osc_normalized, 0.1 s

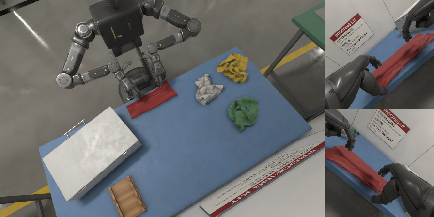R 433 -110 909, 39 10 -92, 90 19 40, 69, tips 15 5 124, 24 89 125, 6 89 125, -10 40 66, -21 40 59. L 427 67 907, 39 -9 -92, -90 18 -40, 69, tips 15 -5 124, 24 -89 125, 6 -89 125, -10 -40 66, -22 -39 59. Base. Camera 1054 -152 2019, -36 12 -92, 46 88 -6

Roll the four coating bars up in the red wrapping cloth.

[0.003, 0.001, 0.001, 0.003, 0.002, 0.008, -0.45, 0.000, 0.000, 0.000, 0.000, 0.000, 0.000, 0.000, 0.000, 0.000, 0.000, 0.000, 0.000, 0.000, 0.000, 0.000, 0.005, -0.005, 0.001, 0.000, 0.005, -0.006, -0.44, 0.000, 0.000, 0.000, 0.000, 0.000, 0.000, 0.000, 0.000, 0.000, 0.000, 0.000, 0.000, 0.000, 0.000, 0.000, 0.000, 0.000, 0.000]
